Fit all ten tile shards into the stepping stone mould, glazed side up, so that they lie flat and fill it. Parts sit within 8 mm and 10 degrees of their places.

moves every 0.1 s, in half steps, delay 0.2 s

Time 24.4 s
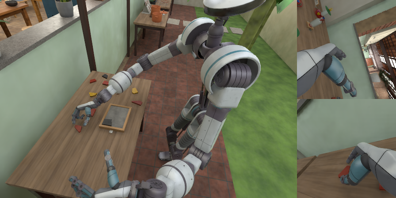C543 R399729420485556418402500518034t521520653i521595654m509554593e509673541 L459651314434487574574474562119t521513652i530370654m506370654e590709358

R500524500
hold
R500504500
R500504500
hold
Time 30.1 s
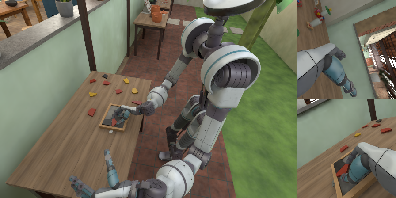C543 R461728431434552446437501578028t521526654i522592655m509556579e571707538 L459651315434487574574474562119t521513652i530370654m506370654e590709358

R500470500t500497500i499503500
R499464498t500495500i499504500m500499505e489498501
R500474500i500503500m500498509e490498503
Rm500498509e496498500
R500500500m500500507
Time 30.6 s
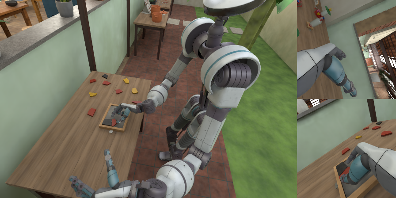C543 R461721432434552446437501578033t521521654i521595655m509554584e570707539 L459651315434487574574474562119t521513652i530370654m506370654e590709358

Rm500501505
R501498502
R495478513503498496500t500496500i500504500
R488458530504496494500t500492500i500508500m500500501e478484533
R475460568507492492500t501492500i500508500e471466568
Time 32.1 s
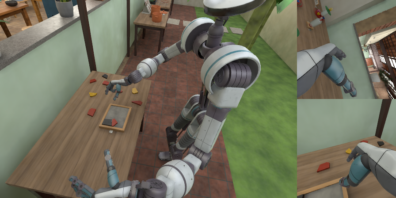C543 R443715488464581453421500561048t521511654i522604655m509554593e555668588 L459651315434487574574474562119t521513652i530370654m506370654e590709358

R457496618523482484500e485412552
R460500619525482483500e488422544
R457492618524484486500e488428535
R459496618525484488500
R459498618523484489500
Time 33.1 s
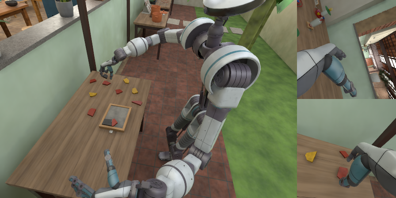C543 R423715550494599487407499536048t521511654i522604655m509554593e550636605 L459651315434487574574474562119t521513652i530370654m506370654e590709358

R467542598517490494500
R478560573513492496500
R484554545509496500500
R493532521
R500512504503500501500
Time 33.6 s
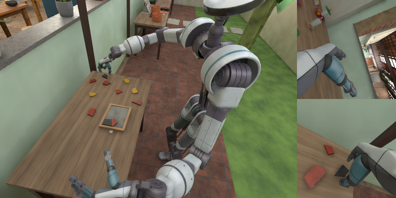C543 R416725573499600499404499528048t521511654i522604655m509554593e546637603 L459651315434487574574474562119t521513652i530370654m506370654e590709358

R501500497
R501500497
hold
hold
R499516498502498499500t500503500i500497500
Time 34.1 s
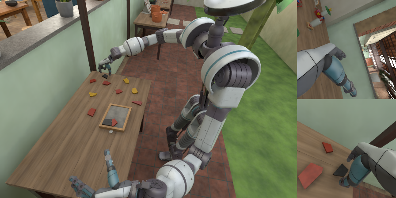C543 R415726574499600500404499528048t521511654i522604655m509554593e546638603 L459651315434487574574474562119t521513652i530370654m506370654e590709358

R498530496505498497500t500504500i500496500
R497536495507498497500t500504500i500496500
R496530497506500499500t500504500i500495500
R499518498t500504500i500495500
R502508499498500501500t500504500i500495500
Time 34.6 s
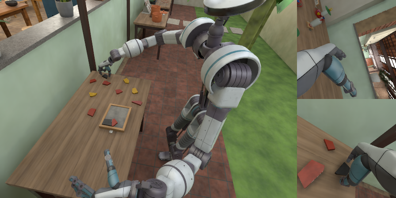C543 R415732573500600504404499526041t521515654i522599655m509554593e544642600 L459651315434487574574474562119t521513652i530370654m506370654e590709358

R501500502496500502500t500504500i500495500
R501500502495500503500t500504500i500494500
R501502502495500503500t500504500i500494500
R501502502496500500500t501504500i501494500
Rt500505500i501494500
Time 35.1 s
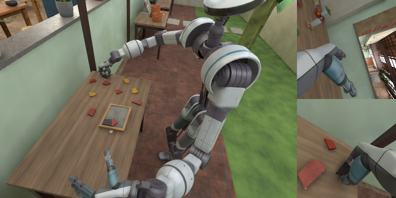C543 R415733573499600501404499527032t521520654i522591655m509554593e545642601 L459651315434487574574474562119t521513652i530370654m506370654e590709358

R498500501498500501500t500501500i500498500
Rt500504499i500495499m500500499
Rt501507498i501492498m500500496
R500498500t501510498i502490498
R500484500t501509499i501492499m500500496
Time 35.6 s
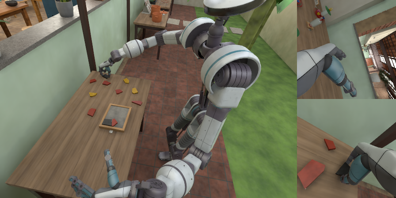C543 R415733573499600500404499527029t521522653i522588655m509555591e545641601 L459651315434487574574474562119t521513652i530370654m506370654e590709358

R504466494500496500500i501492499m500500496
R515452471500480500500m500500496
R529452446500460500500m500500496
R538466428500444500500m500500496e517456525
R545484418498436501500m500500496e512462521
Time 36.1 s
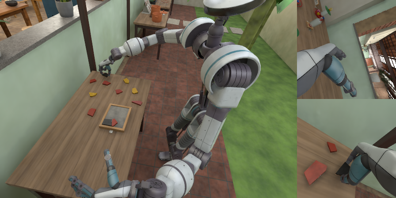C543 R418725568499600500401499513028t521522653i522588655m509555585e548636604 L459651315434487574574474562119t521513652i530370654m506370654e590709358

R545496418498434501500t501508499m500500496e509472514
R540494423498434501500m500501497e503478507
R538492426496432502500
R538496428496432500500
R538496431497434499500
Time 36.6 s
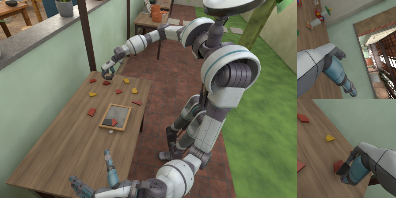C543 R429722548497600499410497457029t522522653i522588655m509556579e549629607 L459651315434487574574474562119t521513652i530370654m506370654e590709358

R534494432497434499500
R535494434497434499500
R535496434497434499500
R534496437497434499500
R532496438496432497500
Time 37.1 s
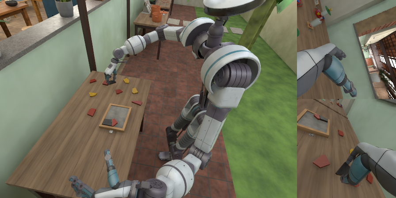C543 R438721531497600498448497414029t522522653i522588655m509556579e546633604 L459651315434487574574474562119t521513652i530370654m506370654e590709358

R531496436496432497500
R533496435496434497500e452528465
R532496438497434499500e449524463
R532496438499434498500e446524457
R531494436499434498500e443526452
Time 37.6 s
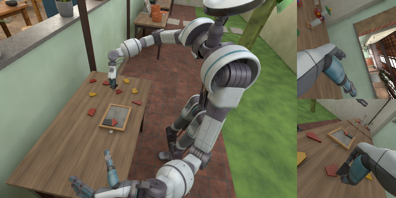C543 R447720515500600495505495400029t522522653i522588655m509556579e536640597 L459651315434487574574474562119t521513652i530370654m506370654e590709358

R533496435498434496500e442524448
R535498434498432496500
R534494432499432498500
R535494430499434498500
R535494430501434497500
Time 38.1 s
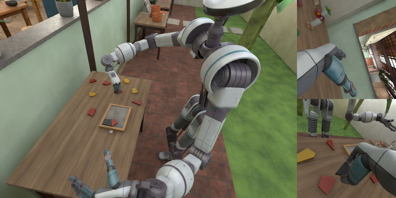C543 R456719499503600494559494420029t522522653i522588655m509556579e522646584 L459651315434487574574474562119t521513652i530370654m506370654e590709358

R536496427501434497500
R539496424501432497500e440512427
R541498420501432497500e441510424
R542498417501434497500e445512418
R547504413501436497500e441502415
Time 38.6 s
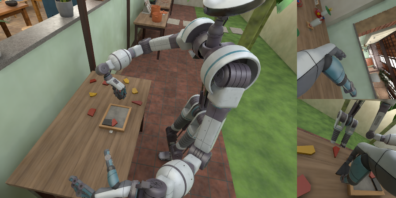C543 R465718481506600497594493466029t522522653i522588655m509556579e508650567 L459651315434487574574474562119t521513652i530370654m506370654e590709358

R546508411501440497500e433476417
R538514426501454497500e440468431
R527522449499472498500e464486449
R515518475500486500500
hold
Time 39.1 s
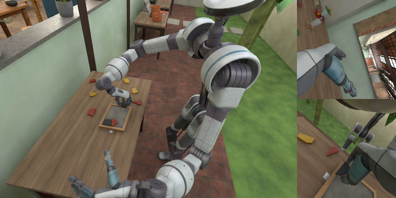C543 R475721462509600501599491511029t522522653i522588655m509556579e494647549 L459652314434487574574474562119t521513652i530370654m506370654e590709358

hold
hold
R499502498
R498504496501500502500
R499510498
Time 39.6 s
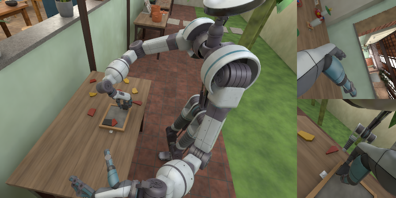C543 R476722461508600501599492513029t522522653i522588655m509556579e494647547 L459651315434487574574474562119t521513652i530370654m506370654e590709358

R500512500501500502500
R501516502
R500518500
R500516500
R500512500
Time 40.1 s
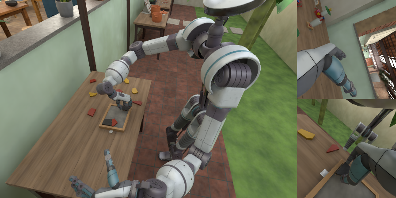C543 R476726461507600502599493513029t522522653i522588655m509556579e494649547 L459651315434487574574474562119t521513652i530370654m506370654e590709358

R501506502
R506504504
hold
hold
hold
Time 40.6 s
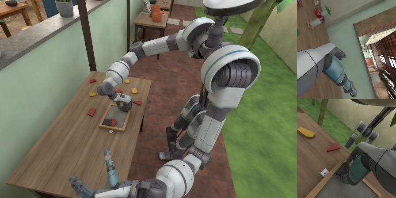C543 R477727461507600502599493513029t522522653i522588655m509556579e495650547 L459651315434487574574474562119t521513652i530370654m506370654e590709358

R498502501t500505500i501494499
R498502501497500499500t500502500i500498500
R498500501498500501500t500499500i500501500
R500498500501500502500
R500490500503500501500i500501500
R500480500t500499500i500501500
